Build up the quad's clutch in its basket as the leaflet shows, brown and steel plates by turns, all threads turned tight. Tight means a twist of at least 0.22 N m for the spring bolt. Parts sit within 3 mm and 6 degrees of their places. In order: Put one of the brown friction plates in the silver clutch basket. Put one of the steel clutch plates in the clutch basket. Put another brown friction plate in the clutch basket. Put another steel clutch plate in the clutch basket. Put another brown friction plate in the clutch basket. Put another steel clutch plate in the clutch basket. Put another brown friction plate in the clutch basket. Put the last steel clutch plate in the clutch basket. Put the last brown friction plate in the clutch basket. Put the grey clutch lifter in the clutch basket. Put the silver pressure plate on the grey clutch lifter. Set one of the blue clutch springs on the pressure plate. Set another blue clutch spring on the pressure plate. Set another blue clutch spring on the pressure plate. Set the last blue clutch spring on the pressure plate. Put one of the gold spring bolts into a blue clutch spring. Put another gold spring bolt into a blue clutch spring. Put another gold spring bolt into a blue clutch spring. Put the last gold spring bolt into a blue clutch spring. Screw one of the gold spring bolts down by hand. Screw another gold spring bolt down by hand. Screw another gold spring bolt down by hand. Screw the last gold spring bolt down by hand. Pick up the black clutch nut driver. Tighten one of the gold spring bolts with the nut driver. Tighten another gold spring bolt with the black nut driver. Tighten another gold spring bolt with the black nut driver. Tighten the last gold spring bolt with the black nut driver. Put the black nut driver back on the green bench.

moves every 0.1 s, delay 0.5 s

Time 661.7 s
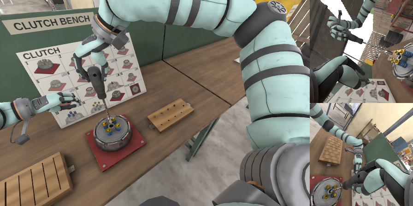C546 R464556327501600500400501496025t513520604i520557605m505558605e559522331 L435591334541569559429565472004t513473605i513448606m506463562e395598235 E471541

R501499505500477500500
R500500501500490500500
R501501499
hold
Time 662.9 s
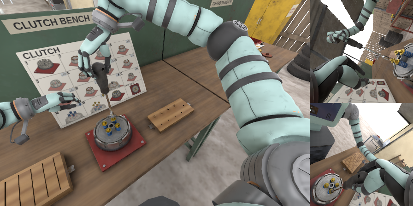C546 R465557333500600500427500432025t513520604i520557605m505558605e548532335 L435591334541569559429565472004t513473605i513448606m506463562e395598235 E471541

hold
R501500498
R501502498
R501502498
R501501498
R501501499
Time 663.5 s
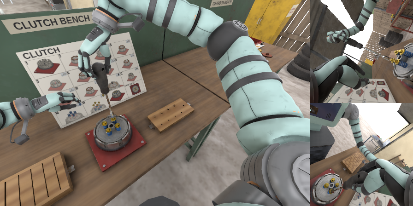C546 R465557333500600500427500432025t513520604i520557605m505558605e548532335 L435591334541569559429565472004t513473605i513448606m506463562e395598235 E471541

R501501499
R500500499500503500500
R500499499500507500500
R501499499500510500500
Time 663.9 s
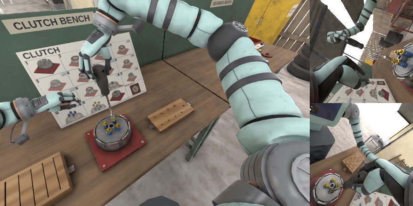C546 R465558333500600500427500432025t513520604i520557605m505558605e548533335 L435591334541569559429565472004t513473605i513448606m506463562e395597235 E471541

R501499499500512501500
R501499499500512501500
R501499498500512500500
R500498498500513500500
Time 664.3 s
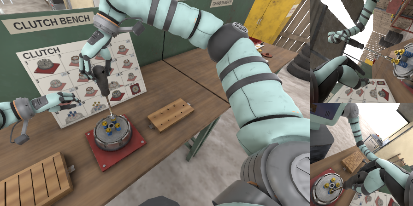C546 R465559333500600500425500434025t513520604i520557605m505558605e549533335 L435591334541569559429565472004t513473605i513448606m506463562e395598235 E471541

R500498499500513500500
R501498499500511500500t502532487
R501498499500508501500
hold
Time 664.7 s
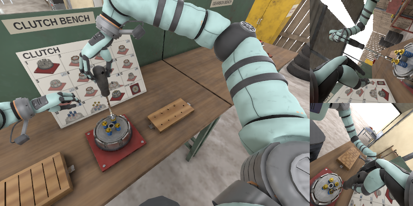C546 R465559333500600500414499449025t513520604i520557605m505558605e553533335 L435591334541569559429565472004t513473605i513448606m506463562e395598235 E471541

R501498499500501500500
hold
hold
R500500498
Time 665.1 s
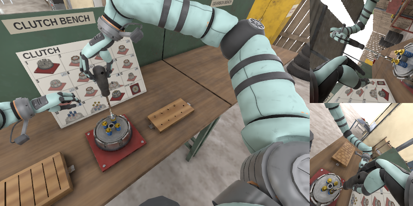C546 R465559333500600500406500465025t511520604i520556605m505559605e556531334 L435591334541569559429565472004t513473605i513448606m506463562e395598235 E471541

R500502498500501500500t507532487
R501502499500505500500
R501501500500510500500
R500501500500514500500e504491497
R500501499500517500500
R501501499500518500500t510532487m499481492
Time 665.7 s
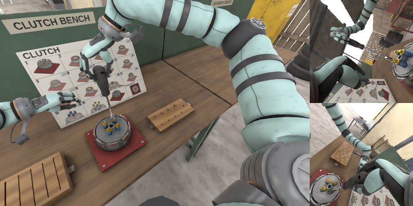C546 R465559333499600499406499467025t510520604i520556605m505559606e557531334 L435591334541569559429565472004t513473605i513448606m506463562e395597235 E471541

R501501499500518500500
R501501500500516500500
R500501500500512500500t514532487
R500501500500507499500
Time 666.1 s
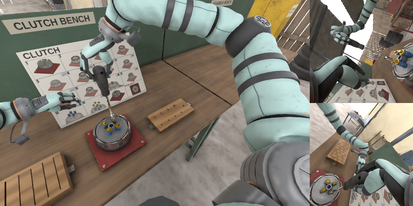C546 R464559333499600500402499479025t508520604i520556605m506559606e558528333 L435591334541569559429565472004t513473605i513448606m506463562e395598235 E471541

hold
Rt516533487
R501501499
Rt517533486
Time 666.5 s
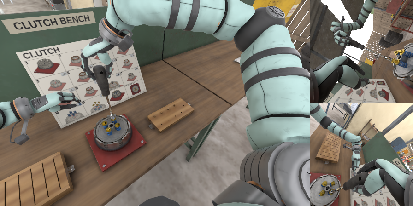C546 R464559333499600500400499504024t506520604i520555605m506560606e561524332 L435591334541569559429565473004t513473605i513448606m506463562e395597235 E471541

hold
R500501499500502500500
R500501500500504500500t517533485
R501501500500506500500
R501501499500508500500
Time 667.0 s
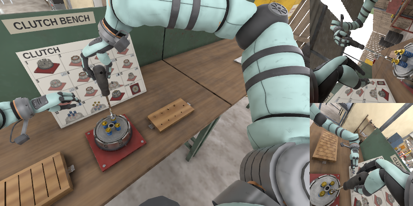C546 R464559333499600500400499510024t506520604i521555605m505559605e561523331 L435591334541569559429565472004t513473605i513448606m506463562e395597235 E471541

R500501499500509500500t517532486i496484494
R500501499500509500500
R501501500500507500500
R501501500500505500500
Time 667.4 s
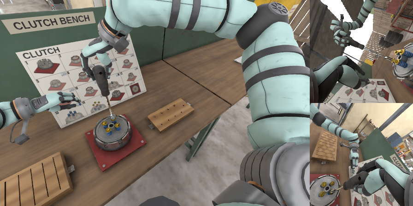C546 R464559333499600500401499512024t508520604i521555605m505559605e561523331 L435591334541569559429565472004t513473605i513448606m506463562e395597235 E471541

hold
Rt517533485i497483494
hold
hold
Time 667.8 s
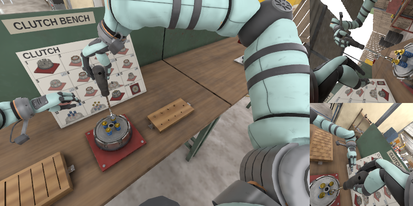C546 R464559333499600500403499522024t509520604i521556605m505559605e561521330 L435591334541569559429565472004t513473605i513448606m506463562e395597235 E471541

R501501499500504499500
R501501499500506499500
R500501499500508500500
R500501500500510500500
R501501500500510500500
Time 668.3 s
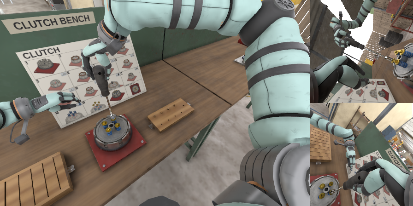C546 R464559333498600500403499525024t511520604i522556605m505559605e561520330 L435591334541569559429565472004t513473605i513448606m506463562e395597235 E471541

R501500499500508500500t517533485i495483493
Rt512529486i496486494m499481492
Rt491519492i498491497m500486495
R501499499t489505500i500495500m500495500
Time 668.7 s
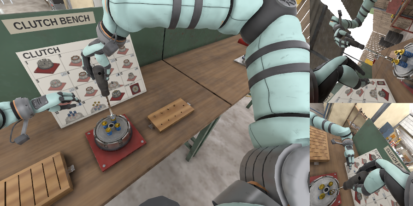C546 R464559333499600500406499533024t511520604i522556605m506559605e561519330 L435591334541569559429565472004t513473605i513448606m506463562e395597235 E471541

Ri500495500
Rt492506498i500493498m500497500
Rt492508497i499491497m500496499
Rt492509496m500496499
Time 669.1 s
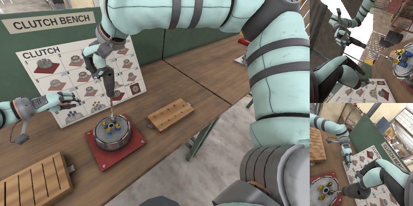C546 R464560333499600500409499541000t528547593i518542600m504541598e561517329 L435591334541569559429565472004t513473605i513448606m506463562e395597235 E471541

hold
R500498498t491503499i499495499m500500502
R498498494t490496502i500498501m500504503
R496499490t490489504i501501502m500506504
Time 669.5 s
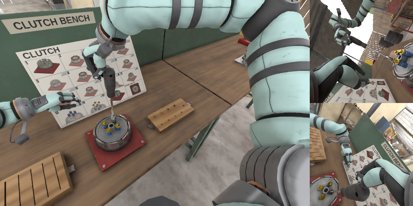C546 R464560333499600500409499541000t526547596i518541602m505538599e561517329 L435591334541569559429565472004t513473605i513448606m506463562e395597235 E471541

R495499489t490487505i501503502m500507504
R495499489t490489504
R495499489t490485504i501505502m500503502
R495498491t494484503i500511503m500509501
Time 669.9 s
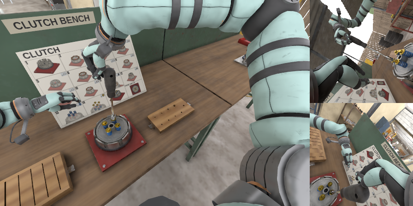C546 R464560332499600500409499541000t525547597i517541603m505536600e560517329 L435591334541569559429565472004t513473605i513448606m506463562e395597235 E471541

R497498495t494482502i500515503m500514501
Rt497484501i500517502m500518501
Rt497483501i501518500m500519500
Rt497482501i501517499m500519500
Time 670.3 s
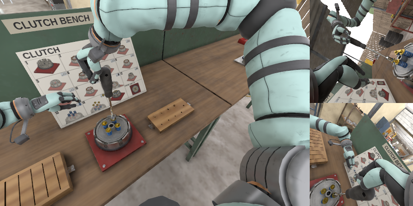C546 R462560328499600500409499541000t524540599i517542605m505543604e558516328 L435591334541569559429565472004t513473605i513448606m506463562e395597235 E471541

Rt498485501i501516498m500515500
R501499498i501510498
hold
hold
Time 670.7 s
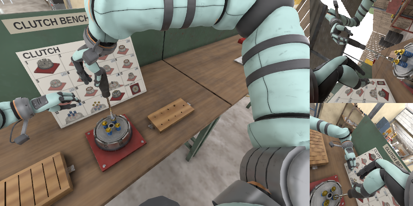C546 R460560327499600500409499541028t516519602i518559608m505559606e556515328 L435591334541569559429565472004t513473605i513448606m506463562e395597235 E471541

Rt499500501i501500499
hold
hold
hold
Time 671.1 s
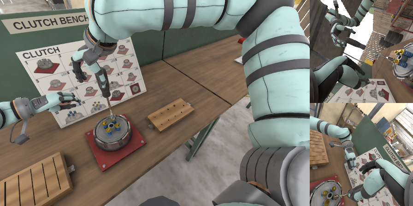C546 R460560326499600500409499541061t513502603i519576606m505576606e556515328 L435591334541569559429565472004t513473605i513448606m506463562e395597235 E471541

R504499504
R506499508
R507499509
R508499509
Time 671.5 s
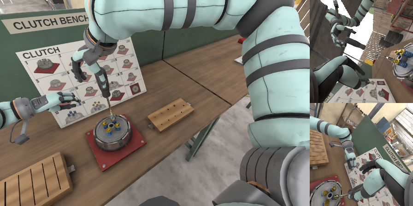C546 R460560326499600500409499541062t512502604i520576605m505576606e556515328 L435591334541569559429565472004t513473605i513448606m506463562e395597235 E471541

R508499509
R507499508
R504499504
hold
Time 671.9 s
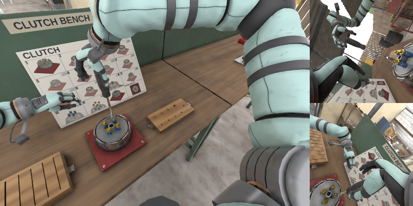C546 R462560329499600500409499541062t512502604i520577605m505576606e558516329 L435591334541569559429565472004t513473605i513448606m506463562e395597235 E471541

hold
hold
hold
hold
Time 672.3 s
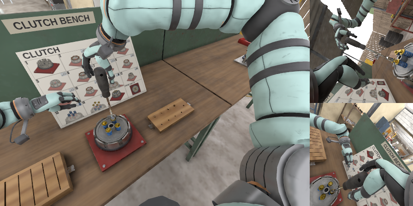C546 R465560333499600500409499541062t512502604i520577605m505576606e561518329 L435591334541569559429565472004t513473605i513448606m506463562e395597235 E471541

R500498499
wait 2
R500499498
R500499498500499500500
R501499499500496500500
R501499499500492500500
R501499499500489500500
R500498499500486500500
R500498499500484500500
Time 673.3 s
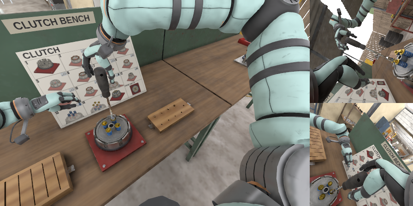C546 R465560333499600500409499541062t512502604i520577605m505576606e561518329 L435591334541569559429565472004t513473605i513448606m506463562e395597235 E471541

R501498499500484500500
R501499499500484500500
R500499499500484500500
R500499499500484500500
